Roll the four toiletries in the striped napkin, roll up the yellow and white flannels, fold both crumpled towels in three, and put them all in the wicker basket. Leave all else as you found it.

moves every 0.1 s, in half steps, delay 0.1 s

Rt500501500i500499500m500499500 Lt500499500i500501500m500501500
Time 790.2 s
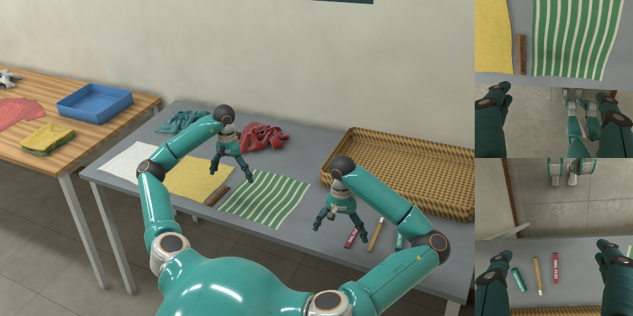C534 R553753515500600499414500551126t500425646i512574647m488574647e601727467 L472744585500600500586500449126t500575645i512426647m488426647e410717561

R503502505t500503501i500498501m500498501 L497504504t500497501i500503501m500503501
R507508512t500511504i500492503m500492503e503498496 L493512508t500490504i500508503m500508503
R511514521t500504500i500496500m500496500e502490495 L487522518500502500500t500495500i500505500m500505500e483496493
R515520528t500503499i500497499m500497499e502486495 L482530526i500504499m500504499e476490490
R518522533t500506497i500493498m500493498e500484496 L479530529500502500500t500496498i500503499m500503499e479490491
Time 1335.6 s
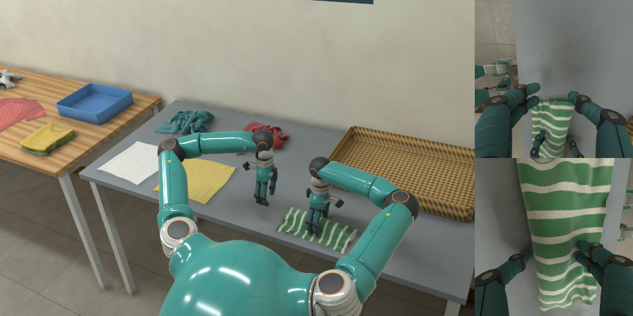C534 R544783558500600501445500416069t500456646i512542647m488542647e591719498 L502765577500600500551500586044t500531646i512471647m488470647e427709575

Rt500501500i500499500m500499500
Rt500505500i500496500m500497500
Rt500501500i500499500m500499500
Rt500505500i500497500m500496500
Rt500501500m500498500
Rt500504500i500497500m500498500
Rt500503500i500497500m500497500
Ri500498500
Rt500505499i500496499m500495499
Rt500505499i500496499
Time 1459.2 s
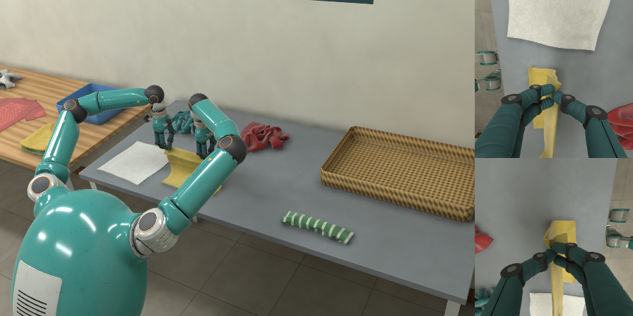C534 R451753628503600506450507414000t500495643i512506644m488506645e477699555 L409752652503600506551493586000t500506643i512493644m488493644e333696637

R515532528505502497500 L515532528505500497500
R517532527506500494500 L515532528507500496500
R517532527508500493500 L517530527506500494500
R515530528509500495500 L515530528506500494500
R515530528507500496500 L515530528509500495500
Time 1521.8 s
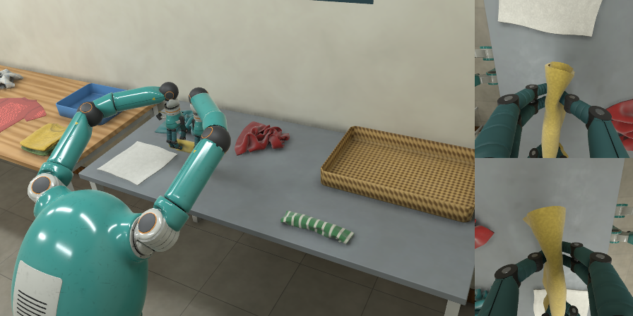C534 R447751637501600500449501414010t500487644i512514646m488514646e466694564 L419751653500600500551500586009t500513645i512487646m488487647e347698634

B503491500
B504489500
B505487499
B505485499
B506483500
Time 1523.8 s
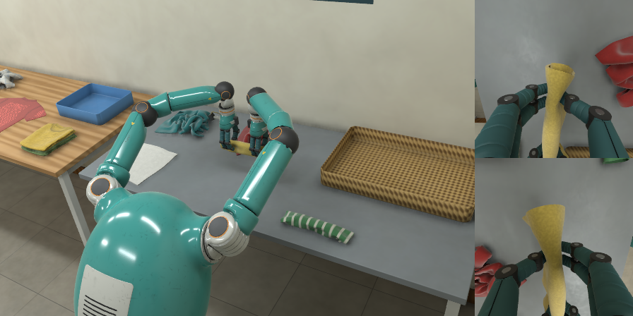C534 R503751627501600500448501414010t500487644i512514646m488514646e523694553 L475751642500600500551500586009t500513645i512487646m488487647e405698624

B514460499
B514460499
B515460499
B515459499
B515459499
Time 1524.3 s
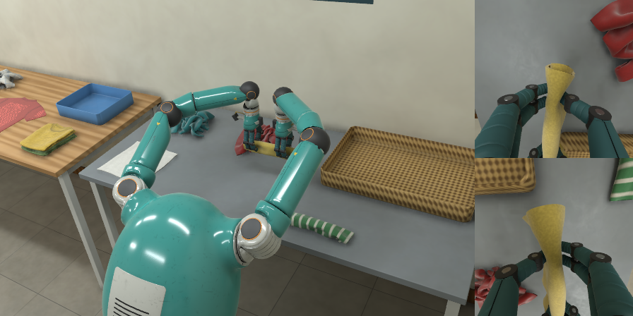C534 R527751622501600500448501415010t500487644i512514646m488514646e546694548 L499751638500600500552500586009t500513645i512487646m488487647e428698620

B514459499
B514459499
B515460499
B515460499
B514461499
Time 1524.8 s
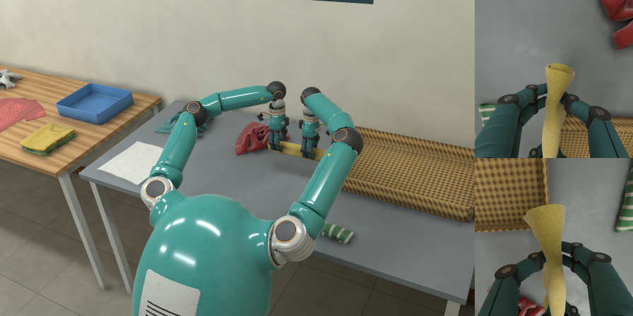C534 R550751617500600500448501415010t500487644i512514646m488514646e569694543 L522751633500600500552500585009t500513645i512487646m488487647e452698616

B514461499
B514462499
B513462500
B513463500
B513465499
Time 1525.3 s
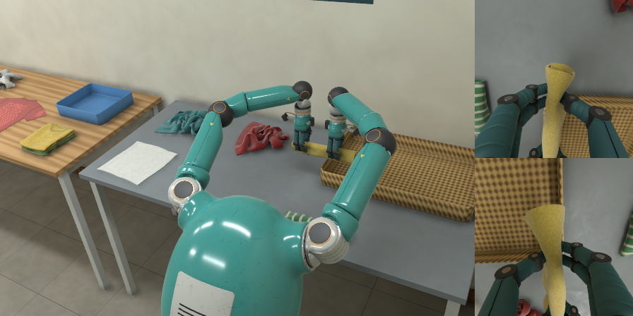C534 R572752613500600500448501415010t500487644i512514646m488514646e591694539 L544751629500600500552500585009t500513645i512487646m488487647e473698612

B512466499
B512467499
B511468499
B511470499
B510472500
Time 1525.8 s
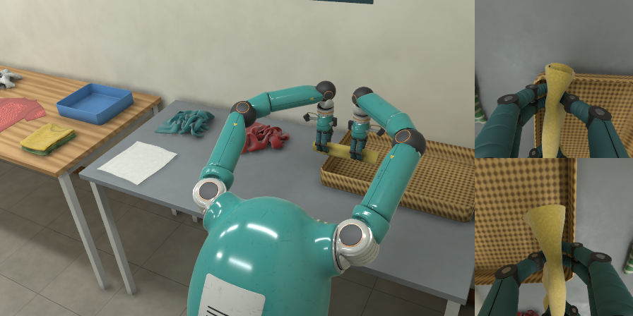C534 R591752609500600500447501415010t500487644i512514646m488514646e609694535 L564751625500600500552500585009t500513645i512487646m488487647e492698608

B510474500
B509475499
B508477499
B507479500
B507481500
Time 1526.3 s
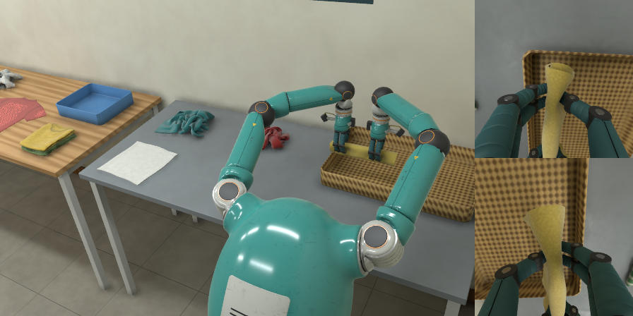C534 R606752606500600500447501415010t500487644i512514646m488514646e623694532 L578751622500600500553500585009t500513645i512487646m488487647e506698605

B506483500
B506485499
B505487499
B504489500
B503491500
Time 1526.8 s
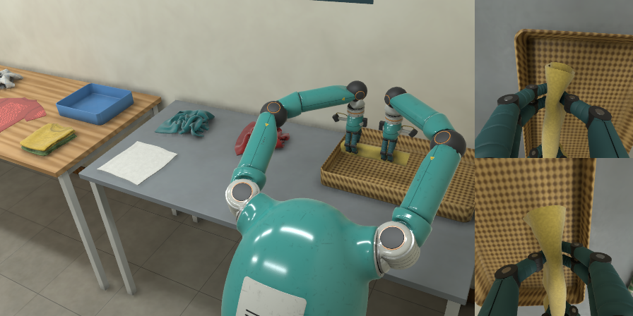C534 R615752604500600500447501415010t500487644i512514646m488514646e631694530 L587751621500600500553500585009t500513645i512487646m488487647e514698604

B502494500
B501496500
hold
hold
hold
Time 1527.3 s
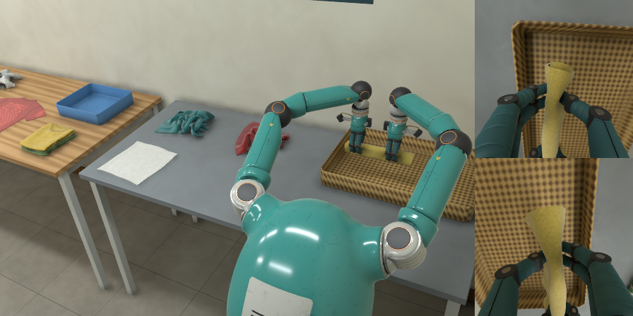C534 R617751604500600500447501415010t500487644i512514646m488514646e633694530 L589751620500600500553500585009t500513645i512487646m488487647e516698603

R496508500 L496508500
R489518501502500499500 L489518501502500499500
R483528502 L483528502
R479534502502500499500 L479534502504500498500
R477538503504500498500 L476538502
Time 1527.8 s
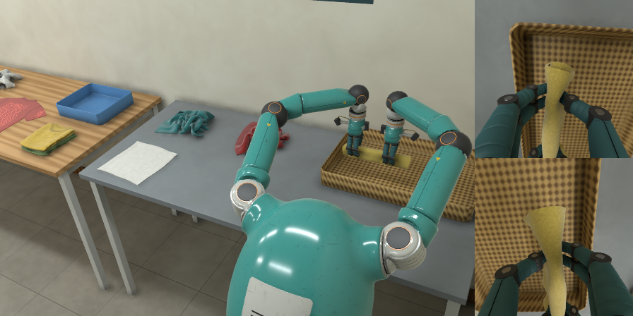C534 R614757604501600501447502415010t500487644i512514646m488514646e634695531 L586756620501600502553498585009t500513645i512487646m488487647e511699606

R477538503504500498500 L477538503504500498500
R476538502e496504505 L477538503
R479538502502500499500 L478538501502500499500
R483534502 L483536502
R492532502498500501500 L490532503498500501500
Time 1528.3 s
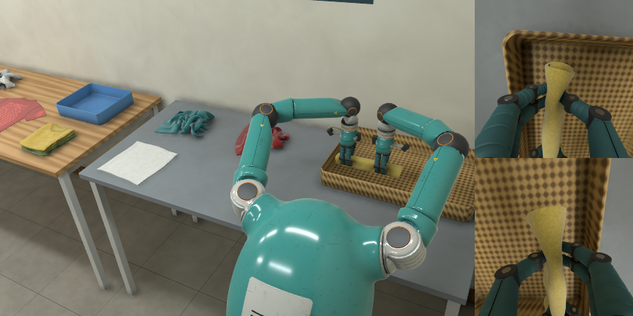C534 R608767605503600504447504415010t500487644i512514646m488514646e633698533 L580766621502600504553496585009t500513645i512487646m488487646e505702609

R496528502497500504500 L497530504496500502500
R501528502496500505500 L502528504495500503500
R503524505493500504500 L503524505493500504500
R505520509493500504500 L504520507493500504500
R507514512493498504500 L506514511493500504500
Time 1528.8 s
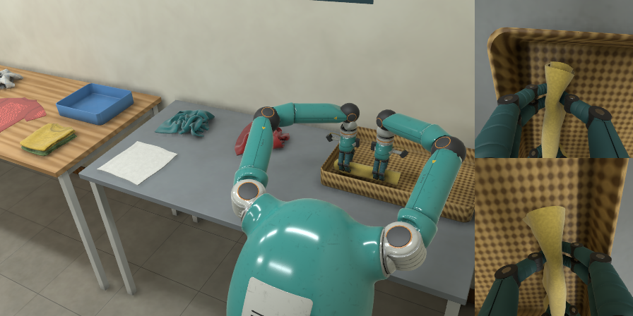C534 R608774606499600499447499415010t500487644i512514646m488514646e632703536 L580773622500600499553501585008t500513645i512487646m488487646e507707610

R509512513491500505500 L508512511492500507500
R509510513491500505500 L508512514492500507500
R509510513493500504500 L508510514491500505500
R509510513493500504500 L508508514493500504500
R508510514494500506500 L507510512493500504500
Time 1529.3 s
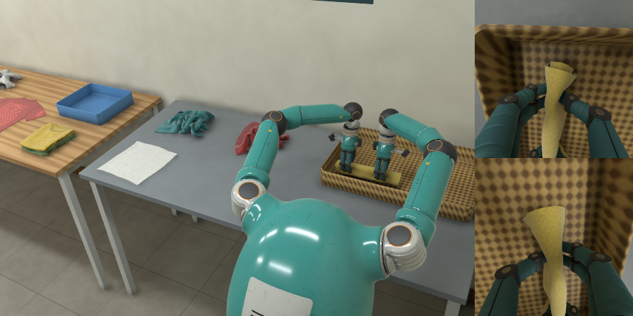C534 R610777609495599491448490415010t500487644i512514646m488514646e629709541 L582776625495599491552510585008t500512645i512487646m488487647e514711609

R508510514494500506500 L508510511493500504500
R507508512495500503500 L508508511495500503500
R508508511495500503500 L508508514496500505500
R508506511495500503500 L506508515496500505500
R509508513495500503500 L508508511495500503500
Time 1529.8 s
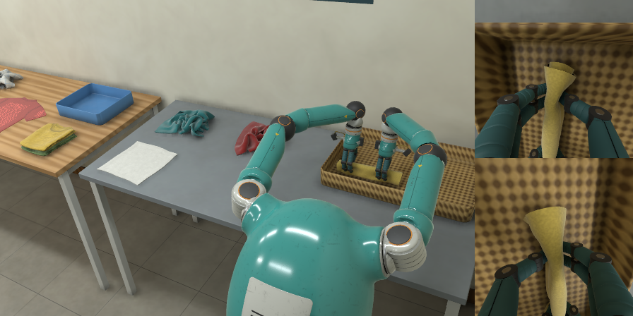C534 R612779612491599486448483416010t500487644i512514646m488515646e623715546 L584779629491599486552517584008t500512644i512487646m488487647e521716608

R508508514495500503500 L508506511495500503500
R506506511 L506506511
R504504507496500502500 L504506507498500501500
hold
R501502502
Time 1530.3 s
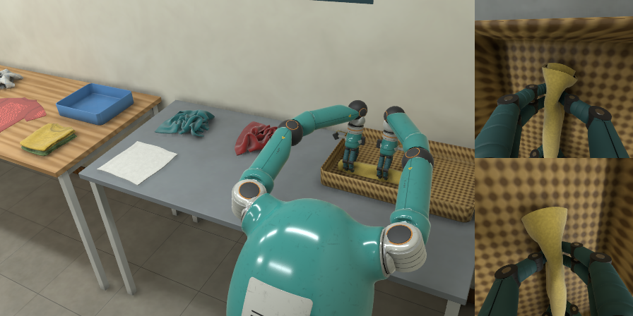C534 R613780615489598482449479417010t500488644i512514646m488515646e617721550 L586780631490598482552520583008t500512644i512487646m488487647e526719606

hold
hold
R501502502501500497500t500507498i500493498m500493498 Lt500491497i500508498m500509497
R503500501503500496500t500514494i500488495m500487495 L501500502502500499500t500488495i500510496m500511496
R503500501505500497500t500515493i500487495m500486495 L502500504504500498500t500491497i500508497m500508497
R503500501505500497500 L502500504505498497500t500500499i500501499m500501499
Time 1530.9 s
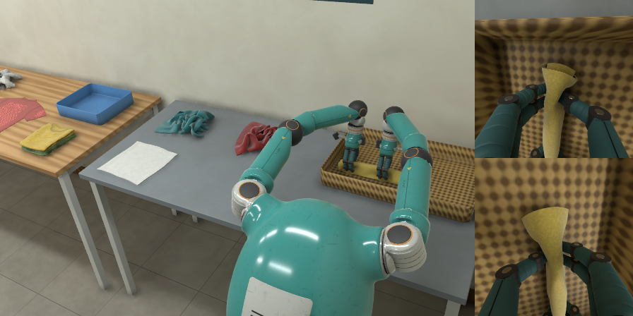C534 R614780615490598484448481416008t500489643i512513646m488514646e619719549 L586779631490598483552519583008t500512644i512487646m488487647e525718606

R503500501507500496500t500509496i500491497m500491496 L501502502507498496500t500505501i500497500m500497500
R501500502507500496500t500498500i500500499m500499499 L499502503507500496500t500507501i500496500m500496500
R501500502507500496500t500492502i500506501m500505501e512484493 L500500504507500496500t500508501i500494500m500494500
R502502504507500496500t500491502i500506501m500505501e508482493 L502500504505500497500t500507500i500494500m500495500
R502500504505500497500t500489502i500509501m500508501 L502500504505500497500t500507500i500492500m500492500
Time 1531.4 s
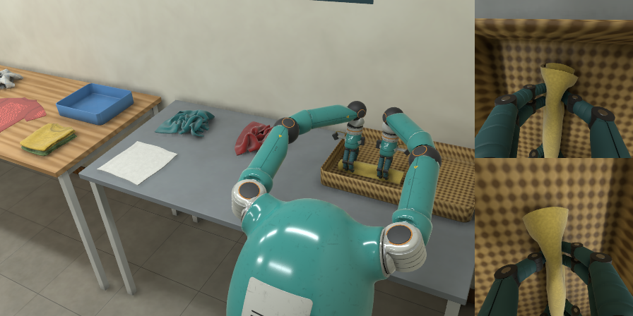C534 R614780615494599490448488415015t500484644i512516646m488516646e623715546 L586780632493599489552512585021t500520646i512482646m488482647e522716607

R503500501504500498500t500491501m500507500 L502498504505500497500t500504500m500493500
R501500502504500498500t500493500i500507500m500509500 L502498504t500504500
R502500504t500497500i500503500m500504500 L501500502502500499500t500504500i500497500m500496500
R502500504502500499500t500497500i500504500m500504500 L503500501502500499500t500504500i500497500m500497500
R502500504502500499500t500497500i500504500m500503500 L502500504504500498500t500504500i500496500m500497500
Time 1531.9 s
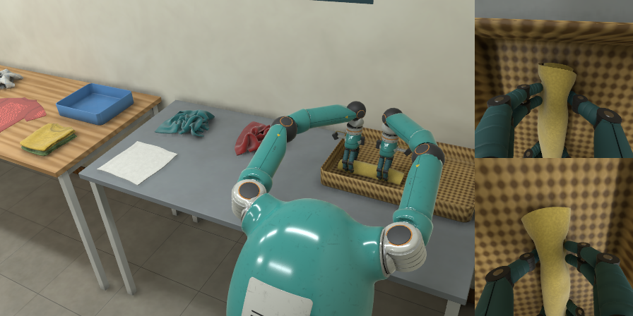C534 R615780616496600493448492415035t500473646i512525647m488526647e623714546 L587780632495600493552509585036t500527646i512475646m488474647e521716608

R502498504504500498500t500495500i500505500m500504500 L502498504t500504500i500495500m500496500
R502498504t500497500 L502498504502500499500
R502500504502500499500t500495500i500505500m500505500 L504500503502500499500t500505500i500495500m500495500
R502500504501500497500t500497500 L504500503
R502500504t500494500i500506500m500506500 L502500504502500499500t500506500i500495500m500495500
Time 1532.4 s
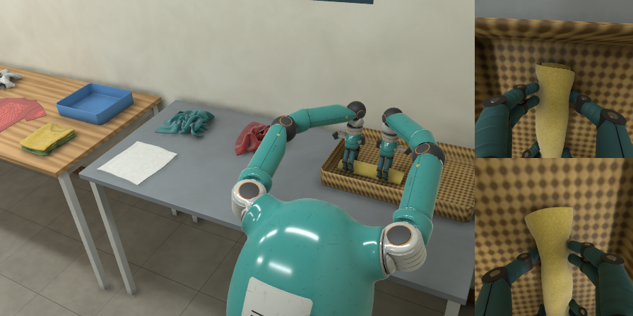C534 R615780617497600495448494415046t500468646i512531647m488531647e623714545 L587779633496600495552506585047t500533646i512468647m488468647e521715608

R502498504504500498500t500497500i500503500m500503500 L502500504504500498500t500503500
Rt500495500i500505500m500505500 Lt500504500i500496500m500496500
Ri500503500m500503500 L501500502i500497500
hold
R501502502
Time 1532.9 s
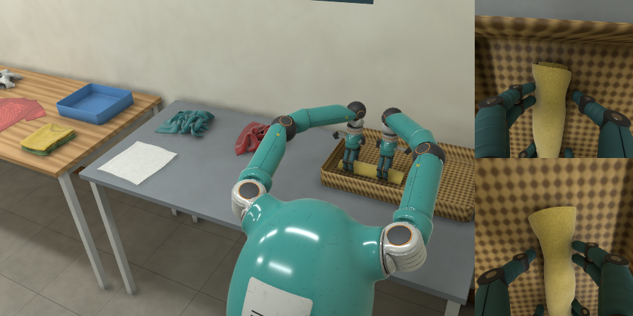C534 R616780618498600497448496415058t500462646i512537647m488537647e624713545 L588779634497600496552505585057t500538646i512463646m488464647e520715608

Lm500499500
R500500500
hold
R500494500 L500494500
R500490500502500499500 L499488498501500497500
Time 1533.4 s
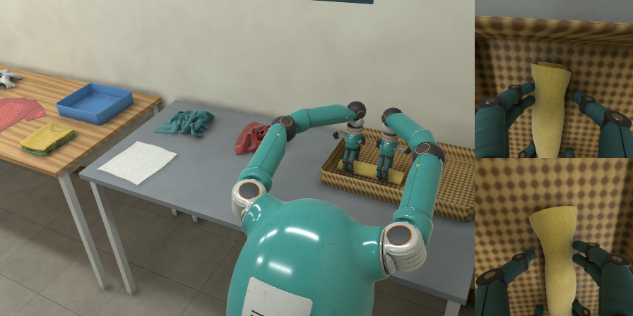C534 R616780618498600496448496415059t500461646i512537647m488537647e624713545 L588779634497600496552505585058t500538646i512463646m488463647e520715608

R499482498 L499480498503500496500
R498474496504500498500i500501500m500501500 L499476498504500498500t500501500i500499500
R498470496 L499470498504502498500
R499468498504500498500m500500499 L498470496504502498500t500500499i500500501
R498466496m500500499 L497466495t500499500i500501500
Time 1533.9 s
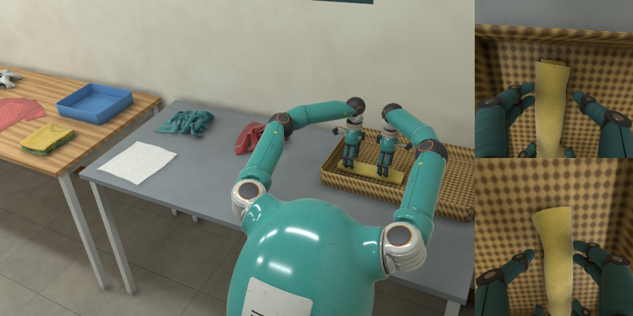C534 R615773617500600499448499415059t500461646i512537647m488538647e625709543 L587772634499600499553501585059t500539646i512462647m488463647e518711608

R494462494502500499500t500502500i500498500m500498500 L496462493502500499500t500498500m500502500
R492454489t500503500e500466487 L494452489t500497500i500502500m500503500e486468492
R489446483t500501500i500499500m500500501 L489446483t500499500i500501500m500501500
R489440479t500505499i500496500m500497500 L487440480t500496500i500504500m500503500
R488440477t500501500i500499500m500499500 L487442480t500499500i500501500m500501500
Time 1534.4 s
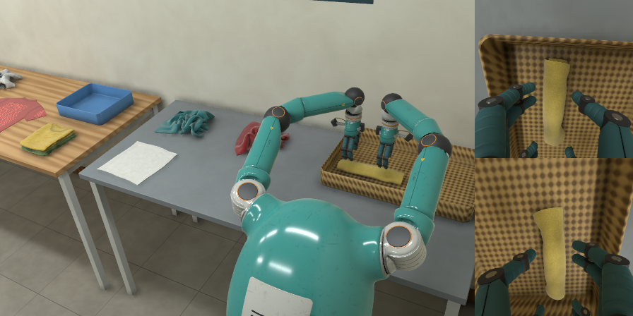C534 R613760614500600500448500415055t500464646i512536647m488536647e625701539 L585759630500600500553500585055t500536645i512464647m488465647e514703606

R489450483t500504499i500497499m500497499 L490450482t500496500i500503500m500503500
R492462489t500501500i500499500m500499500 L493462488t500499500i500501500m500501500
R496478493t500504500i500497500m500497500 L494478494t500495499i500504499m500504499
R498492496t500500501i500499500m500499500 Lt500501500i500501500m500501500
Rt500499500m500499500 Lt500501500
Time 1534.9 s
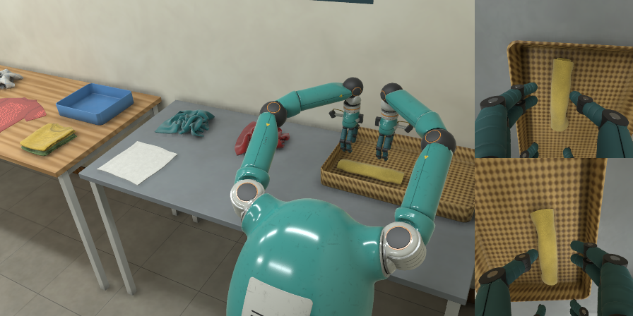C534 R611751611500600500448500415048t500467646i512533646m488533646e626697537 L583750627500600500553500585048t500533645i512468646m488468646e512699605

Rt500498500
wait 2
B500502500
B499503500
L500500500 B499505500
B499507500
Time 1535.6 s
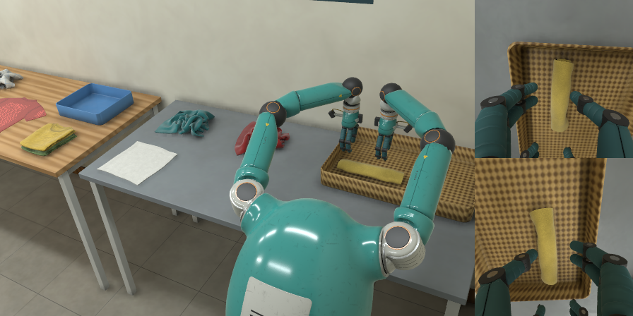C534 R610751612500600500448500415050t500466645i512533646m488533646e625697538 L582751628500600500553500585050t500534645i512467647m488467647e511699606

B499508500
B498510500
B498511500
B498513500
B497514501
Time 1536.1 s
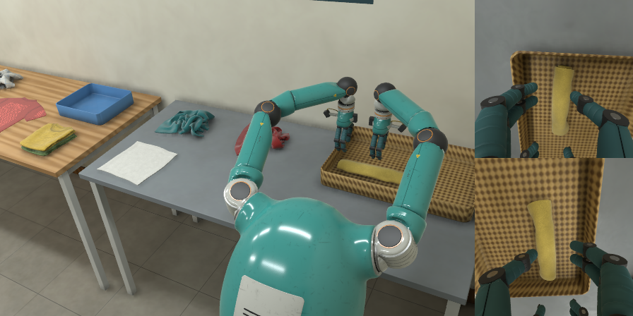C534 R605751614500600500448500415050t500466645i512533646m488533646e619697540 L577750630500600500553500585050t500534645i512467647m488467647e506699608

B497516501
B497517500
B497519500
B496520500
B496522500
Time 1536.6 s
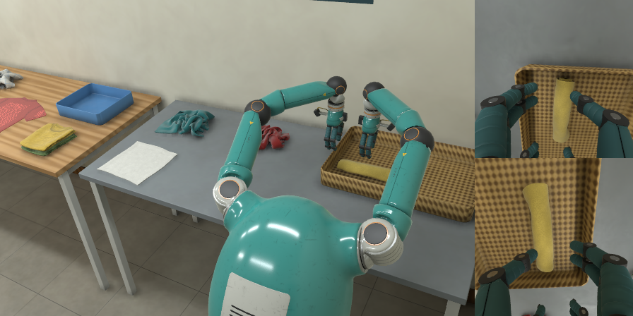C534 R596751617500600500448500415050t500466645i512533646m488533646e610697543 L568751633500600500553500585050t500534645i512467647m488467647e497699611

B496523500
B496524500
B495525501
B495527501
B495528500
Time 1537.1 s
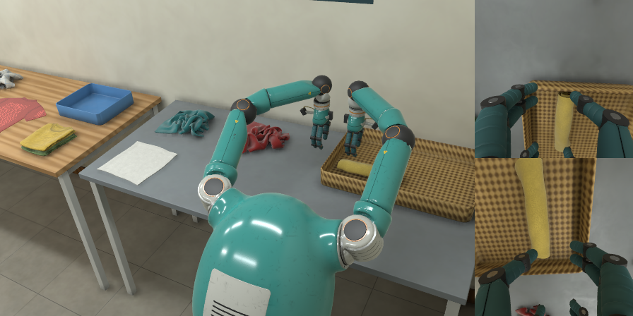C534 R583751622500600500448500415050t500466645i512533646m488533646e597697548 L555750638500600500552500585050t500534645i512467647m488467647e484699616

B495529500
B495530500
B494532501
B494533501
B494533500
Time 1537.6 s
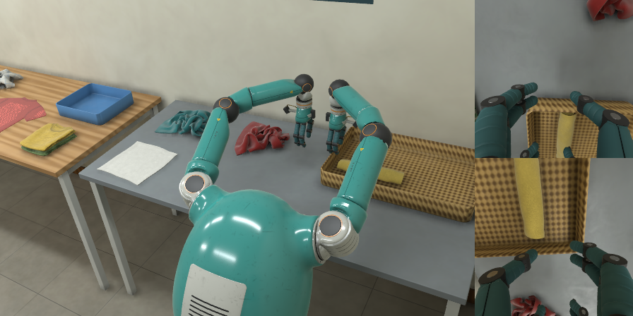C534 R567751628500600500448500415050t500466645i512533646m488533646e581697554 L539750644500600500552500585050t500534645i512467647m488467647e468699622

B494534500
B494535500
B493536501
L498500501 B493537501
B493538500
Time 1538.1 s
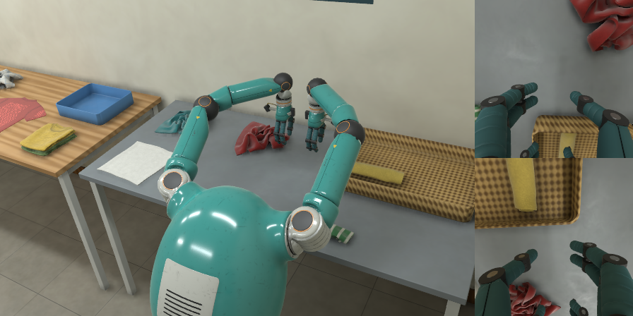C534 R548751635500600500448500414050t500466645i512533646m488533646e563697561 L520750651500600500552500585050t500534645i512467647m488467647e449699628

B493538500
B493538501
B493539501
B493540500
B493541500
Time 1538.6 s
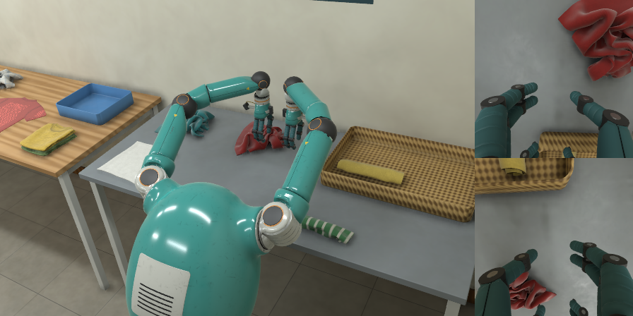C534 R526751644500600500448500414050t500466645i512533646m488533646e543697569 L498750660500600500552500585050t500534645i512467647m488467647e429699636

B493541501
B493541501
B492541500
B492541500
B492541501
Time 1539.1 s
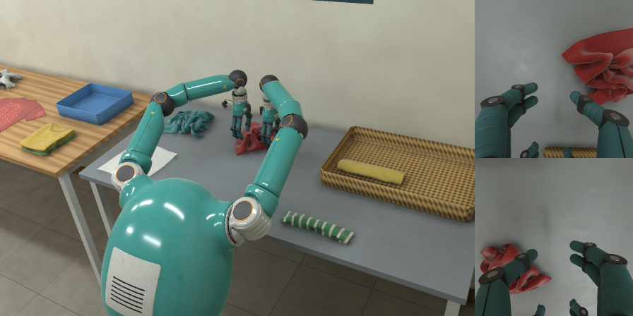C534 R507751651500600500448500414050t500466645i512533646m488533646e522697577 L479750667500600500552500585050t500534645i512467647m488467647e408699644

B493542501
B493542500
B493542500
B492541501
B492541501
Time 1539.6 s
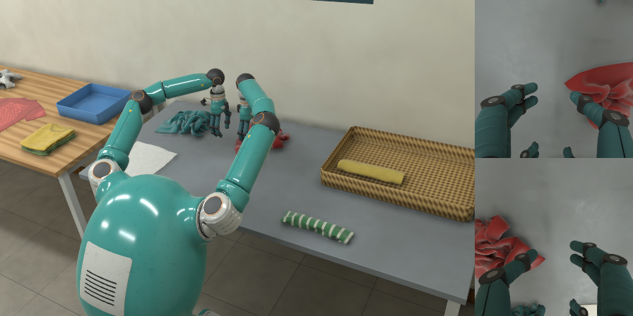C534 R485751659500600500449500414050t500466645i512533646m488533646e500697585 L457751675500600500552500586050t500534645i512467647m488467647e386699652

B493541500
B493541500
B493541501
B493540501
B493539500
